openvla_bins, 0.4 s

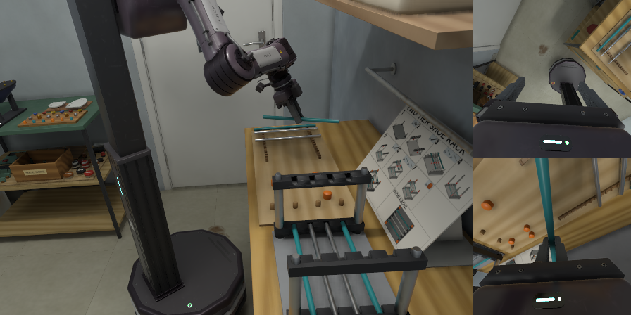R 210 -132 1117, 47 80 36, 44 -57 70, 11. L -125 -457 1427, 8 87 49, 56 37 -74, 110. Base. Camera 634, -8 -87 -49

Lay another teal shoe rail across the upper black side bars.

131 150 55 137 163 145 17 128 128 128 128 128 128 255 128 128 128
